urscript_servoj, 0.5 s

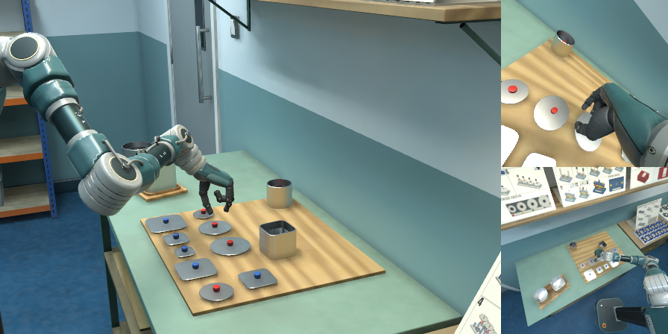R joints -44 33 38 118 14 -72 63, 239 -537 911, 0 -1 -100, 34 -94 1, 16, tips 15 26 124, 15 69 126, 7 44 74, -10 40 66, -21 39 60. Torso joints 825. Base. Camera -1221 -682 1510, 95 4 -32, 3 -100 -2
servoj([-0.7679, 0.5726, 0.6685, 2.0666, 0.2480, -1.2633, 1.1082])
rq_move(214)
set_thumb([0.015, 0.026, 0.124])
set_index([0.015, 0.069, 0.126])
set_middle([0.007, 0.044, 0.074])
set_ring([-0.010, 0.040, 0.066])
set_little([-0.021, 0.039, 0.060])
set_torso([0.825])
set_base([0.000, 0.000, 0.0000])

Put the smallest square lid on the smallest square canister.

servoj([-0.9713, 0.2595, 0.6601, 2.2708, 0.0824, -1.1634, 1.1355])
rq_move(213)
set_thumb([0.015, 0.025, 0.124])
set_ring([-0.010, 0.040, 0.065])
set_base([0.000, 0.000, -0.0001])
